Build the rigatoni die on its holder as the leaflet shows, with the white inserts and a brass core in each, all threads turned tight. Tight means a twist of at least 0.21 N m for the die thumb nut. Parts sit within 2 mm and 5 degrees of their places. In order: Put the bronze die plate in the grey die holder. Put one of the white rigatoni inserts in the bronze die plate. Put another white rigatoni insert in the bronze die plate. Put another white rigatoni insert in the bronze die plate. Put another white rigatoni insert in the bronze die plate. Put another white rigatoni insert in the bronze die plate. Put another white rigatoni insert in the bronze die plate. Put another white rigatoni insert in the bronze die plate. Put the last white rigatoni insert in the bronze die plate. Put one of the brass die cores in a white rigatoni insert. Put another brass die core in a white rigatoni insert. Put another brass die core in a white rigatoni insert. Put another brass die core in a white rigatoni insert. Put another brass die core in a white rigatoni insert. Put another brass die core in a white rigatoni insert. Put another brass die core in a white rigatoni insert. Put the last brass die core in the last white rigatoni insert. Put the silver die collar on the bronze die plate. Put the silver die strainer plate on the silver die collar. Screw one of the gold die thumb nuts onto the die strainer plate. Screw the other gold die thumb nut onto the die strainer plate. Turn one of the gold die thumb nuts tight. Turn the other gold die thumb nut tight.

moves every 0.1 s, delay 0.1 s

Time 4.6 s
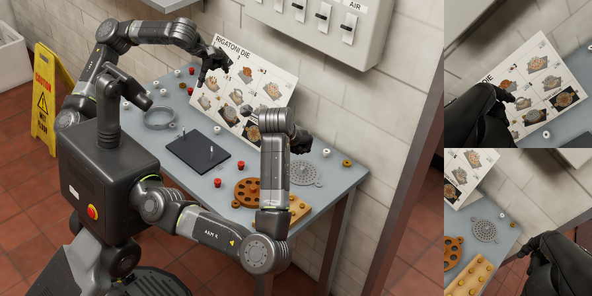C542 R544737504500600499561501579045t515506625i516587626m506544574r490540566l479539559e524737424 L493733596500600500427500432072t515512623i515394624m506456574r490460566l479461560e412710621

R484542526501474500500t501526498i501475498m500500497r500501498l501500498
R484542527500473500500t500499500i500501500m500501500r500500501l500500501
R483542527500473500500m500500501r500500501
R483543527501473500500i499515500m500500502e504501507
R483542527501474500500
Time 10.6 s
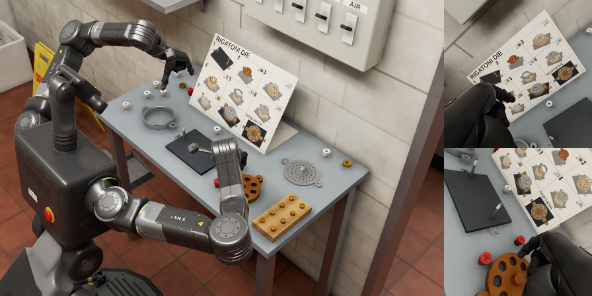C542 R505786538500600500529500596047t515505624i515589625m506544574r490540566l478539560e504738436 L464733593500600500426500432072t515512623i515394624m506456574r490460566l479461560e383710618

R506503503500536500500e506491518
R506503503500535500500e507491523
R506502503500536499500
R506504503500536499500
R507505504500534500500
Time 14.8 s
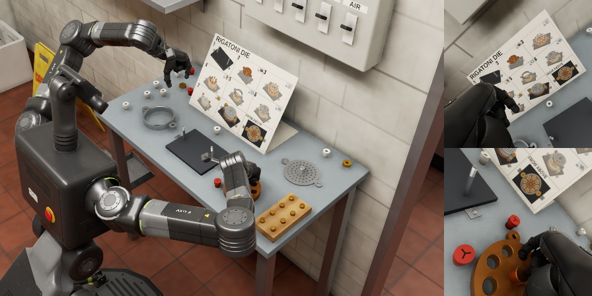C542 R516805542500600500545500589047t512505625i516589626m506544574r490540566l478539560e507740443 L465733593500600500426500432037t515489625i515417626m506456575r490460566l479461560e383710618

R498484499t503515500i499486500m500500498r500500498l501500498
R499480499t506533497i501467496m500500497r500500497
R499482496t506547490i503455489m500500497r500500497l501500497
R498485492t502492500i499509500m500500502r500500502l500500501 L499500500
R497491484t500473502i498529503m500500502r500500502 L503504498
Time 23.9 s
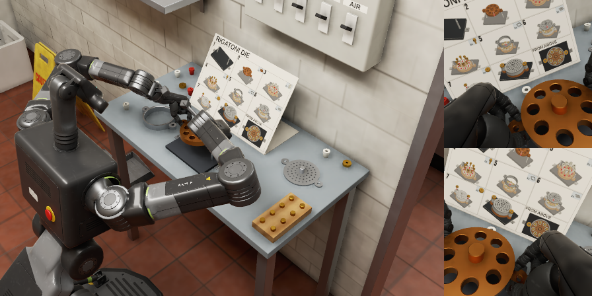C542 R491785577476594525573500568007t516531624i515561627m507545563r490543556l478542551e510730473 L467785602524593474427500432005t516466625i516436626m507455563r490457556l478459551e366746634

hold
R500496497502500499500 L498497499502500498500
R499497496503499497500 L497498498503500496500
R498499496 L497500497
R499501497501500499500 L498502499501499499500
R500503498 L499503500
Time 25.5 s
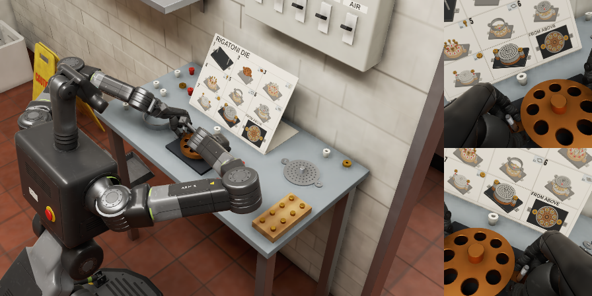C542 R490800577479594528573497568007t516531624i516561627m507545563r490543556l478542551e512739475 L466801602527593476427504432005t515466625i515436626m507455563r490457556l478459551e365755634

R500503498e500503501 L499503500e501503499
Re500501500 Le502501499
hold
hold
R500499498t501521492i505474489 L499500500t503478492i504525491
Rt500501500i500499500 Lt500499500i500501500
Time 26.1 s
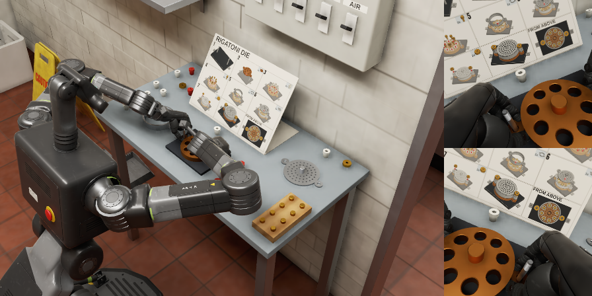C542 R490803577479594528573496568007t516531624i515561627m507545563r490543556l478542551e512740475 L466803602527593476427504432005t515466625i515436626m507455563r490457556l478459551e365756634

R500498498t500499500i500501500 L498499500t500501500i500499500
R500498498t500499500i500502500 Lt500501500i500499500
R500497498t500499499i500501499 L498498499t500502499i500499499
R500497498t500498499i500502499 L498497500t500502499i500498499
R500494497t500493500i500508499m500499504r500499502l501498502 L498494500t500510499i500493499m500502503r500502503l500500502
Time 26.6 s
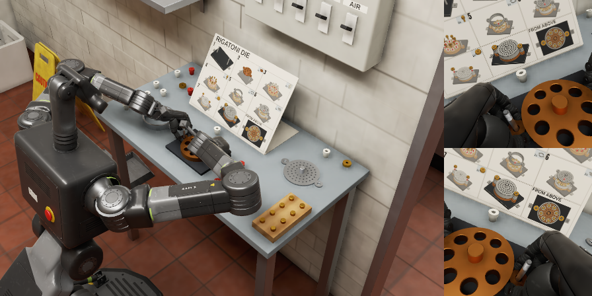C542 R491803577479594528573496568012t516527624i515564626m507545563r490543556l478542551e512740474 L466803602527593477427504431011t515469625i515432626m507455563r490457556l478459551e365756634

R501491496t500487500i500514498r500498506l501498503 L497490501t500514500i500487499m500500506r500503504l500501503
R502485495i500514499m500499508r500499505l500498506 L495485502t500513500m500500506r500502507l501502506
R503481494t500494500i500507500m500499507r500499503 L494481504i500495500m500500506
R504476493t499499500m500500506r500500502 L493477505t500503500i500502500m500501505r500500504l500500503
R505474492i500498500r500500502l501500502e497485488 L492474505m500501504l500500502e490485501
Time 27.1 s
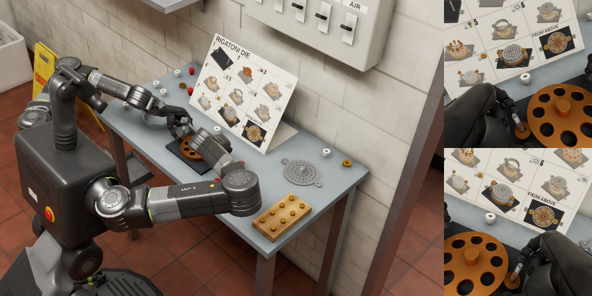C542 R492797575479594528573496568031t516515624i515579625m507543570r490541562l478539557e512737471 L464798603528593477427504431031t515483624i515420625m507456570r490460563l478461556e362754635

R504477493m499500502r500500502 L493477504r500500502e493486500
R503483495i500499500r500500502l501500502 L495483503
R505487494m500500501r500500502 L493487505l501500501
R509488490l500500501 L490488509m500500501
R515488481498501499500r500499501 L483488516501500501500
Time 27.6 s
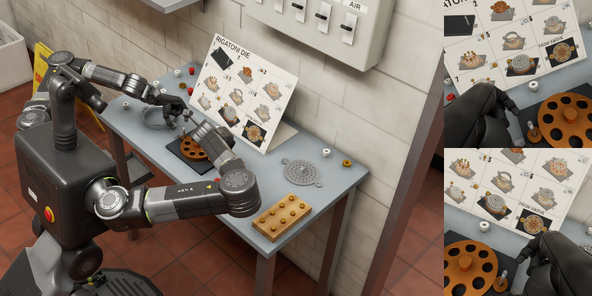C542 R494788572479594528573496568030t515516624i515577625m506543574r490541565l479539559e511732466 L461788606527593477427504431030t515484624i515423625m507457574r490460565l478461559e358748635

R520487474496501497500r500499501 L476487523503499504500l500500501
R526487468492502494500e494491475 L470486528506498508500
R528487466489503492500 L469486530509497511500
R528488466487505491500 L469488531510497513500
R528489467486505491500 L469490531510497514500e488487497
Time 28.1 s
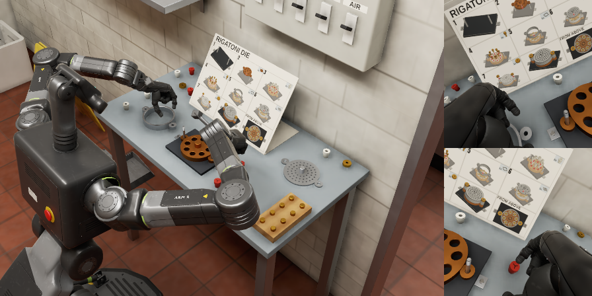C542 R506782558486597519575498566030t515516624i515577625m506544574r490540566l479539560e508729454 L449782619519597485429503430030t515484624i515423625m507457574r490460566l478461560e347745634

R526490469488504492500 L471490528509497512500
R524490471490503493500 L474490525508497509500
R518493477 L479492519505498506500
R513494484497501498500 L485494514
R507497492 L492497508
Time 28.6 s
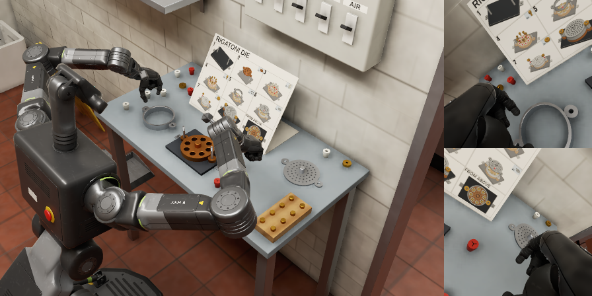C542 R519777542499600501579500562030t515516624i515577625m506544574r490540566l479539560e506728446 L435778634501600499432500427030t515484624i515423625m507457574r490460566l478461560e340741633

hold
hold
hold
hold
hold
L499498499
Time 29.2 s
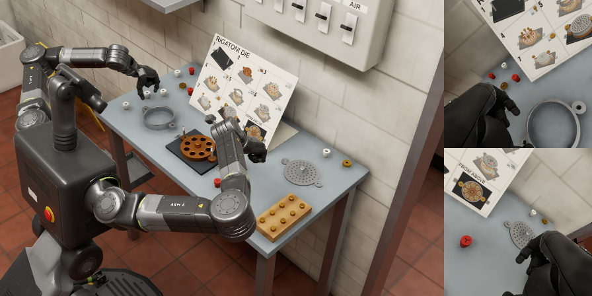C542 R521777540499600500579501561030t515516624i515577625m506544574r490540566l479539560e506729445 L433777636500600500432500426030t515484624i515423625m507457574r490460566l478461560e338741632

L499497498
hold
L499498499
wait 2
B504500500
B515500500
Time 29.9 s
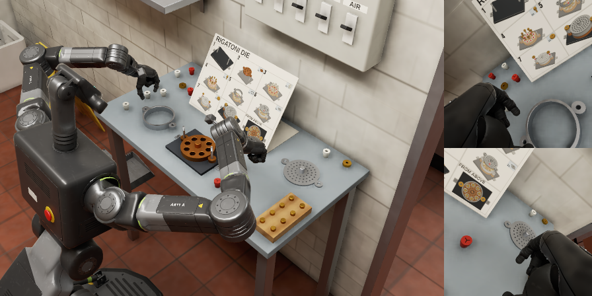C542 R521777540499600500579501561030t515516624i515577625m506544574r490540566l479539560e506729445 L433777635500600500432500426030t515484624i515423625m507457574r490460566l478461560e338741632

B529500500
B539499500
B542499500
B537500500
B524500500
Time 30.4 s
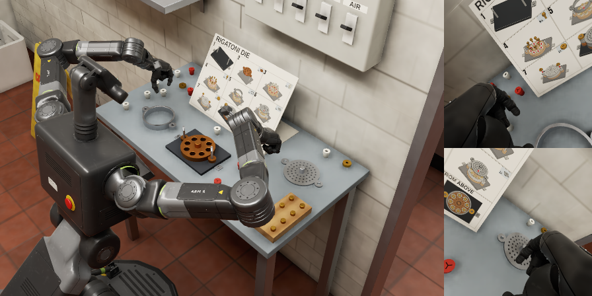C542 R535778552499600499579501561030t515516624i515577625m506544574r490540566l479539560e517729456 L447777648500600500432500426030t515484624i515423625m507457574r490460566l478461560e350741643

hold
hold
hold
hold
hold
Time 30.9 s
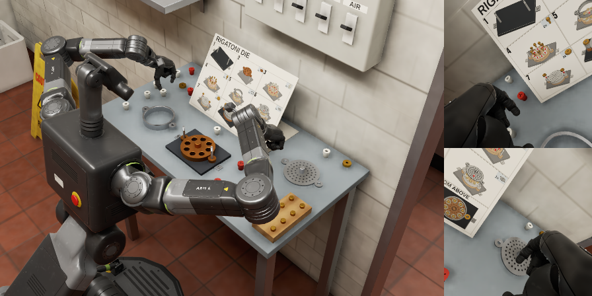C542 R536776554500600500579500561030t515516624i515577625m506544574r490540566l479539560e522729459 L448776649501600500432501426030t515484624i515423625m507457574r490460566l478461560e354741647

hold
hold
hold
hold
hold
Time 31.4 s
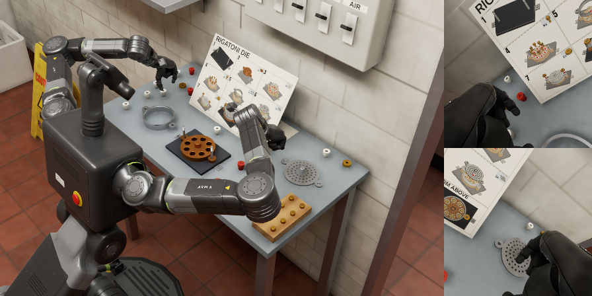C542 R537777554499600500579501561030t515516624i515577625m506544574r490540566l479539560e522729460 L448777650501600500432500426030t515484624i515423625m507457574r490460566l478461560e354741647

R506501503t500499500i500502500 L492501500t500501500i500498500
R514502507t500493500i500507500 L483504501t500507500i500493500
R523503513500502500500t500490500i500511500 L470506502t500510500i500489500
R531505517500504500500 L460509503t500509500
R538506521500506499500e506499526 L451511504500501500500
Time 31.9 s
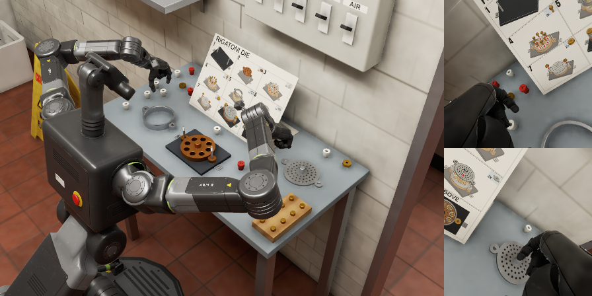C542 R546779559499600499581501559043t515507624i515587625m506544574r490540566l479539560e524729465 L438779651501600500432500426043t515493624i515413625m507457574r490460566l478461560e343744644

R544507524501509499500e506499532 L447513504
R546508525501511499500e505498538 L447515504500501500500
R547508524500512499500 L449516503500501501500
R547508524500512499500 L456516503
R546509524501512499500 L466515502
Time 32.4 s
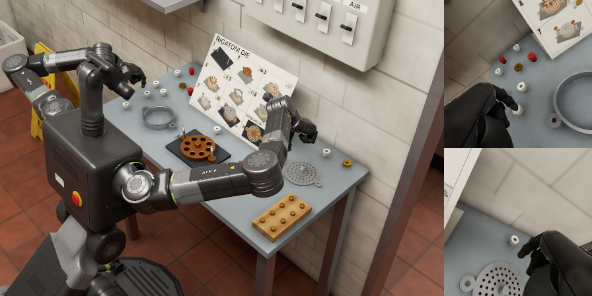C542 R570783572499600499590501543045t515506624i515588625m506544574r490540566l479539560e526730485 L412788654500600500431500428046t515495624i515412625m507457574r490460566l478461560e317751628

R545510524501510499500 L478514501
R543511523501508499500 L487512500
R536511519501506499500e494514542 L494507500
R529512514e494514537
R519511509
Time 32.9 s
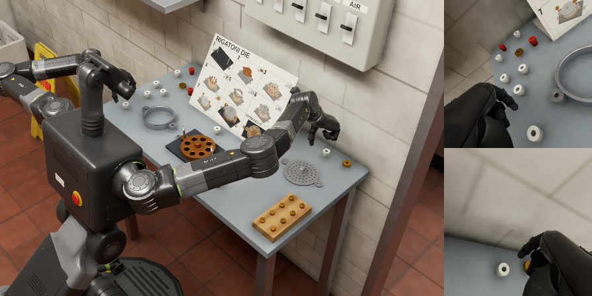C542 R590789582499600500595501532045t515506624i515588625m506544574r490540566l479539560e525737507 L405793655500600500431500428046t515495624i515412625m507457574r490460566l478461560e311752622

R511511505
R505506501
R502502499
hold
hold
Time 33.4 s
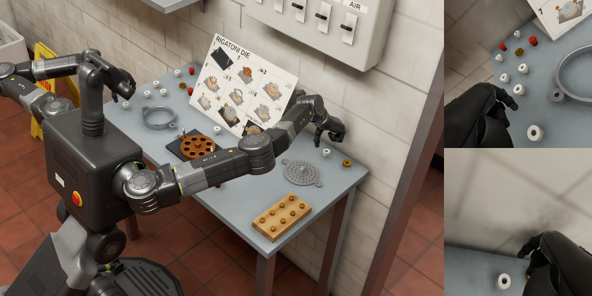C542 R593793584500600500595500532045t515506624i515588625m506544574r490540566l479539560e524740511 L405793654500600500431500428046t515495624i515412625m507457574r490460566l478461560e311752622

hold
hold
hold
R500499498
L501499499
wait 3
L499506498500501500500t500494500i500507500
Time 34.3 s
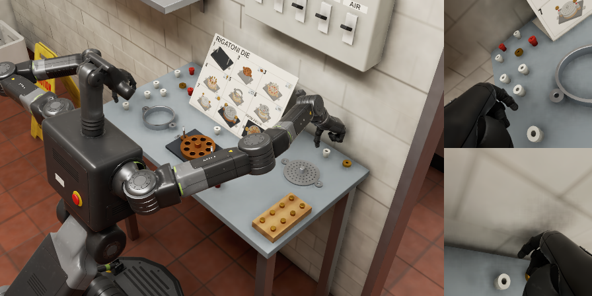C542 R593793584500600500595500532045t515506624i515588625m506544574r490540566l479539560e524740511 L406793655500600500431500428046t515495624i515412625m507457574r490460566l478461560e311752623

L499513497t500488500i500513500
L500518498t500488500i500513500
L500518498500500499500t500489500i500512500
L500514499t500491500i500512500
L500508499t500492500i500511500
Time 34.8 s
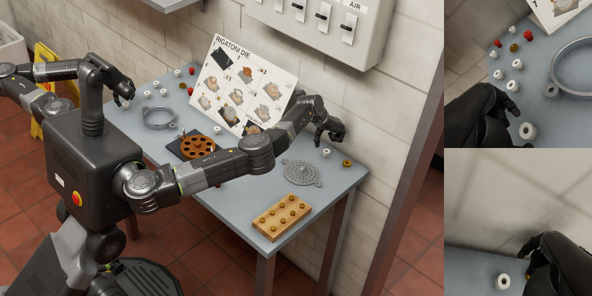C542 R593793584500600500595500532045t515506624i515588625m506544574r490540566l479539560e524740511 L405800654500600500430500428026t515482624i515426625m507457574r490460566l478461560e310752622

L500503499t500491500i501511500
Lt500490500i500505500
Lt500490500i500505500
Lt501496498i501506498m500500499l501500499
R500499499 Lt501492497i502514496m500500497r500500497l501500497
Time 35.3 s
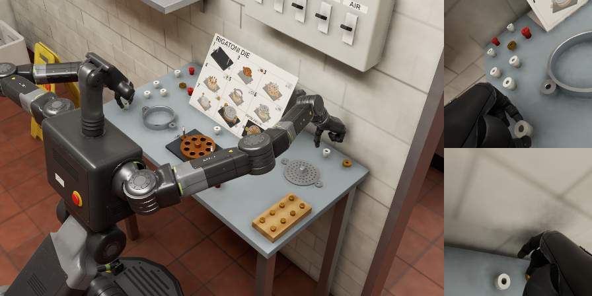C542 R593793584500600500595500532045t515506624i515588625m506544574r490540566l479539560e524740511 L405803654501600500430500428011t514472625i515436626m507457574r490460566l478461560e310752622

L500498499t502486495i503519493
L500492499t502484495i503516494m500500497r500500497
L500486498t503481495i503516494m500500497r500500497l501500498
L501482496m500500497l501500498
L503481493m500500497r500500497l500500498
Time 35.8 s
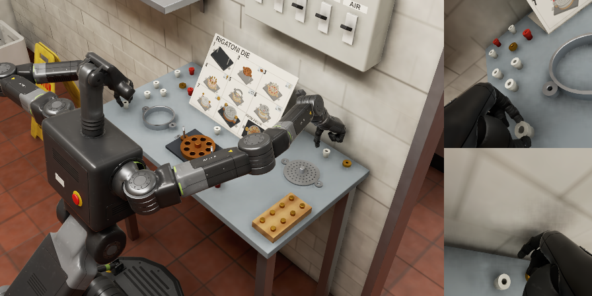C542 R593793584500600500595500532045t515506624i515588625m506544574r490540566l479539560e524740511 L405800654501600500430500428010t515473624i516440625m507456571r490460562l479461556e310752622

L506481490m500500497r500499497l500500498
L508483487500501500500
L511486485m500500497r500499497l500499498
L514489484500502500500
L519491482500503500500m500500497r500499498l500499498
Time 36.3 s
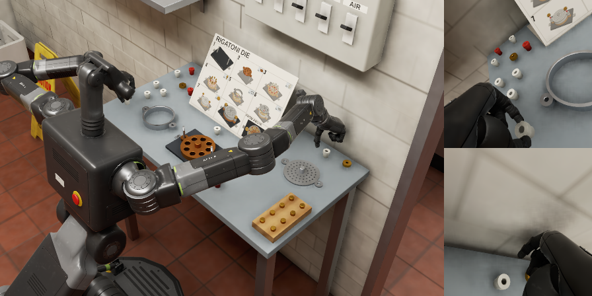C542 R594793584500600500595500532045t515506624i515588625m506544574r490540566l479539560e524740511 L410791648501600500430500429010t515473624i516440625m507456566r490459558l478460553e314751626

L522492480500504500500
L528495478500504500500
L533496476500505500500m500499499r500499499l500499499
L536498475500505500500e540490528
L537499473500505500500
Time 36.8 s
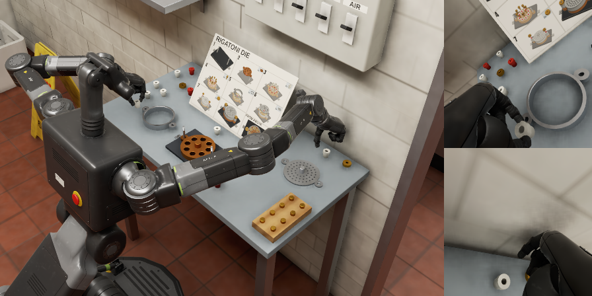C542 R594793584500600500595500532045t515506624i515588625m506544574r490540566l479539560e524740511 L422789639501600500425500434010t515473624i516440625m507456563r490458556l478459551e325750635

L539498468500506500500
L540499463500506500500
L538499460500506500500
L535498458500506499500e560488513
L530498458500506499500
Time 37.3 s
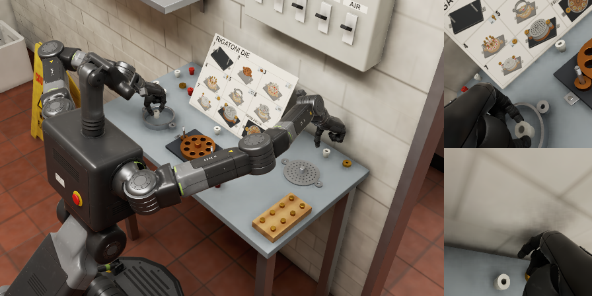C542 R594793584500600500595500531045t515506624i515588625m506544574r490540566l479539560e524740511 L442789622500600500419500442011t515473624i516440625m507455563r490458556l478458551e352744647

L525498459500505500500
R499498499 L521499458500505500500
L519499460500505500500
L521499463500506500500e549494493
L526499465500506500500e549493490
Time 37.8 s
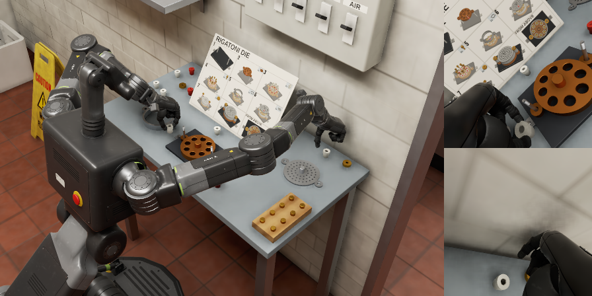C542 R594793584500600500595500532045t515506624i515588625m506544574r490540566l479539560e524740511 L455789600500600500414500450011t515473624i516440625m507455563r490458556l478458551e381740648

L529500467500505499500e548495487
L530502470499504499500t504482495i502516495e545498484
L527504475
L523505481500502500500
L516507488
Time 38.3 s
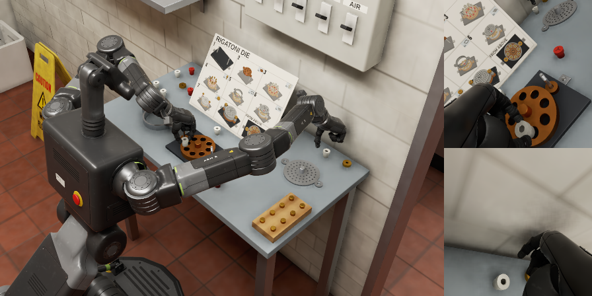C542 R594793584500600500595500532045t515506624i515588625m506544574r490540566l479539560e524740511 L470790584500600499410500457010t516472624i516439626m507455563r490458556l478458551e405737641

L509508493
L503505497
hold
L499499500
hold
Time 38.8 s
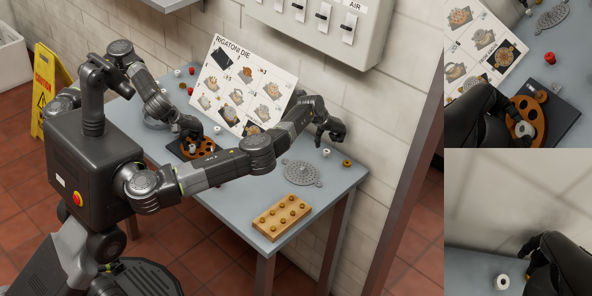C542 R594793584500600500595500532045t515506624i515588625m506544574r490540566l479539560e524740511 L475793580500600500409500458010t517472624i515439626m507455563r490458556l478458551e411739638

hold
hold
Lt501483495i503517494
L498499501
hold
L498499501
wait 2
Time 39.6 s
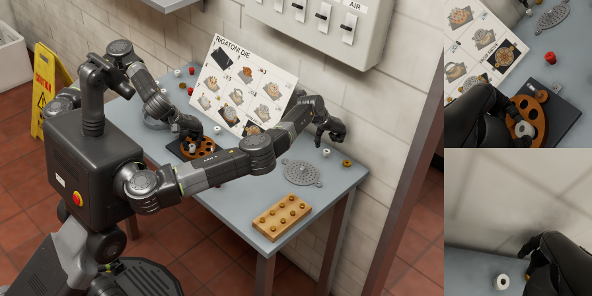C542 R594793584500600500595500532045t515506624i515588625m506544574r490540566l479539560e524740511 L474793581500600500409500458010t516472624i516439626m507455563r490458556l478458551e411740638

hold
L499503500
L499506500
L499508499
L499509499
L499509500
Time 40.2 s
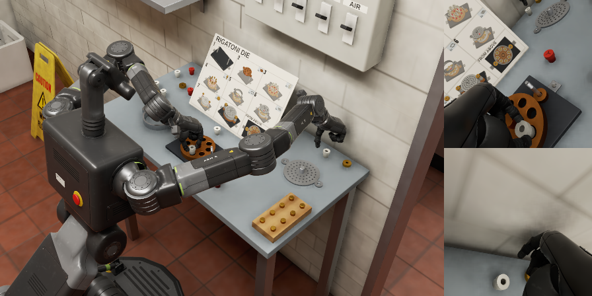C542 R594793584500600500595500532045t515506624i515588625m506544574r490540566l479539560e524740511 L474796580500600500409500458010t516472624i516439626m507455563r490458556l478458551e411742638

L498509500
hold
hold
hold
R498506499t500507500i500494500 L499499500t501491498i501509497
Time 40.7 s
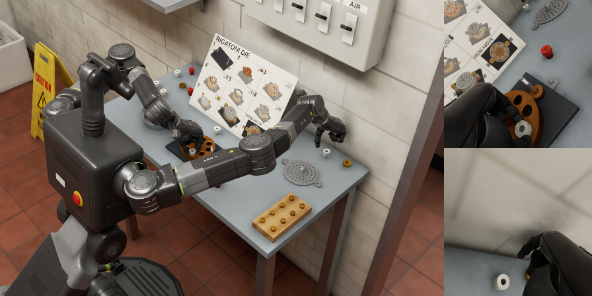C542 R594793584500600500595500532045t515506624i515588625m506544574r490540566l479539560e524740511 L474799580500600500409500458010t516472624i516439626m507455563r490458556l478458551e412743638

R498513499499501499500t500513500i500489500 L499498500t500501500i500501500
R498518499t500513500i500488500 Li500499500
R498518500t500511500i500488500 L499496500t500501500i500499500
R498514500t500509500i500488500 L499492500t500501500i500498500
R499508500t500508500i500488500 L498489500t500502500i500498500
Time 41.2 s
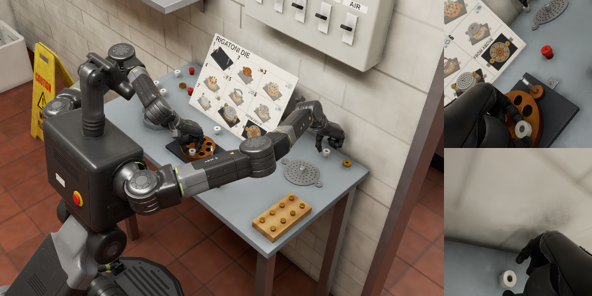C542 R594800583500600499595500531025t515519624i515575625m506544574r490540566l479539560e524743511 L474798580500600500409500458013t516474625i516437626m507455563r490458556l478458551e412743638

R498503500t500508500i500488500 L497489502t500508500i500490500m500501504r500500503l500501503
Rt500509500i500494500 L496490504t500512500i500486500m500502507r500501503
Rt500504500i500498499 L493493510t500516500i500482500m500502507r500502507l501502506e487494506
Rt501504499i501493498m500500499r500500499l500500499 L490495517t499515500i499484500m499500506r500500504l501501504
Rt502509497i503485495m500500497r500500497l500500497 L486496524500499500500t499509500i499490499m499499505r500501503l500500503
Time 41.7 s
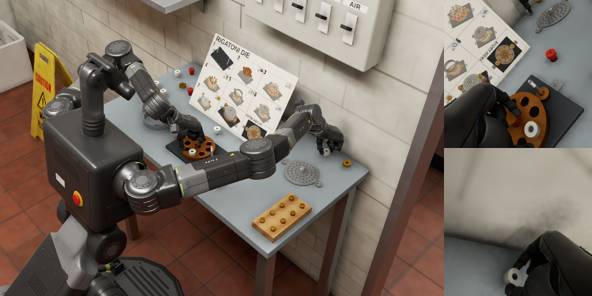C542 R594803584500600500595500531011t514528625i515565626m507544574r490540566l479539560e525744511 L473794582500600500409500458031t516486625i516422626m507457569r490459560l478460554e409740640

R499497500t502514495i503481494l501500497 L482495529500497500500t500504500r500500502l500500502
R499491499t502516495i503484494m500500497r500500497 L479496534500496500500
R498484499t502518495i502484495m500500497r500500497l501501497 L478497536500495500500i500499500r500500502
R496478499m500500497e498488500 L478497537500495500500r500500502l501500501e455501510
R493476500m500500497r500500497 L478497537500494500500e456500506
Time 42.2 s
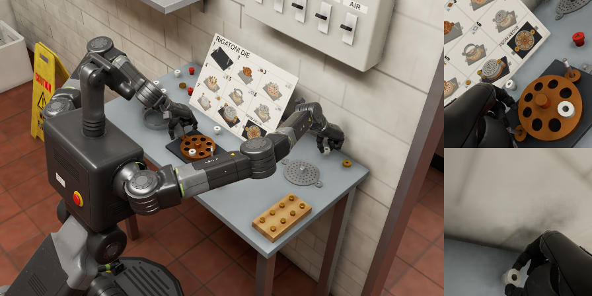C542 R594800584500600500595500531010t515527624i516561625m507544570r490540562l479539556e525743511 L465792598500600500412500453046t515495625i515412625m506456574r490459564l478460558e390741647

R490475499500499500500m500500497r500500497l500500498 L477497537500493500500e456502504
R486479499500498500500 L478497536500493500500r500501501l500501501e458504502
R482481498500498500500m500500497r500501498l500500498 L478496537500493500500
R478484499500497500500 L479496536500493500500
R474487498500497501500m500500497r499501498l500501499 L478497537500492500500
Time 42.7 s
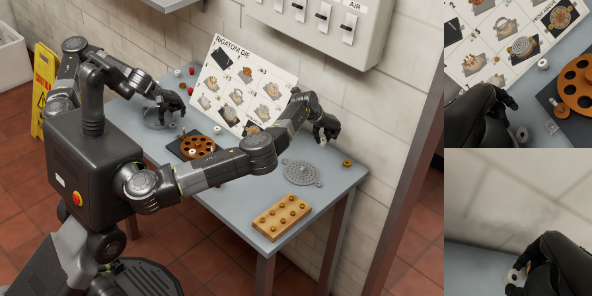C542 R588789584501600500595499533010t515527624i515561625m507544566r491540558l479540553e525736506 L454791618500600499418500443046t515495625i515412625m506456574r490460566l479461560e367742649

R470489498500496501500 L479497537501492500500
R466491498500496500500 L478497537501492500500
R463494498500495500500m500501499r500502499l500501499 L478497536500493500500
R457496498500493500500e500489484 L478497536500493500500
R453498497500492501500e500490485 L479497536500493500500
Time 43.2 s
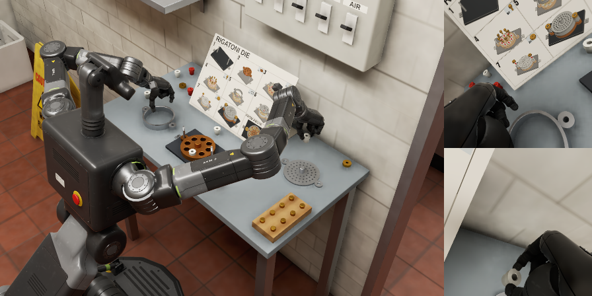C542 R572784583501600500592499539010t515527624i515561625m507544563r490541556l478541552e525730497 L443790638501600499426500432046t515495625i515412625m506456574r490460566l479461560e348746646

R448499497500491501500e499492486 L479497536501493500500
R445499497500491501500e499493489 L478497537501494500500
R444499497499490501500e499495493 L479498535500495501500
R443499498499489501500e498493496 L480498535500495500500
R444500498500489501500e498494498 L482501531500496500500
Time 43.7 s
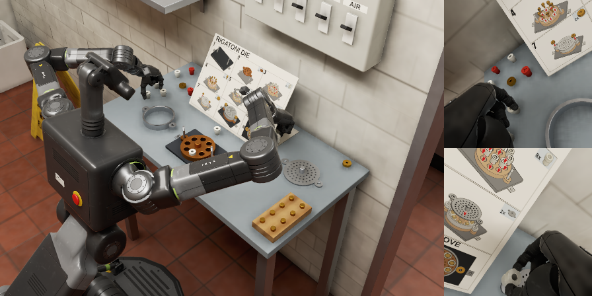C542 R545784583501600500584499554011t515527624i515561625m507545563r490543556l478542551e525726490 L432789657500600499434500425046t515495625i515412625m506456574r490460566l479461560e336747641

R445499497500490501500e497492501 L483502528501497500500
R444499497500490500500 L486503522
R445499497500490500500 L490504516
R445500497500491501500 L494506510
R446500497500492501500 L497507505
